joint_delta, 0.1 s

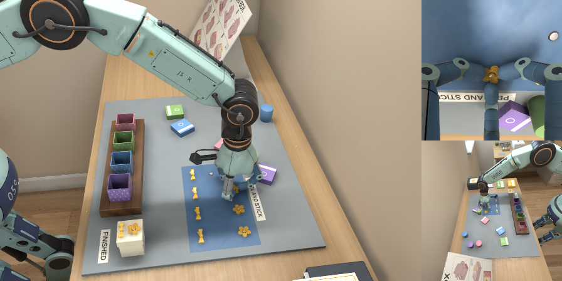R joints 12 54 66 2 53 -70, 611 -135 12, 1 0 -100, 54 84 0, 18, tips 0 -17 132, 15 8 132, -15 8 133. Torso joints 291. Base. Camera 438 -690 673, 15 74 -66, 98 -20 1

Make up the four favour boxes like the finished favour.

R500496501500503500501t500499500i500500500m500500500 B500500500
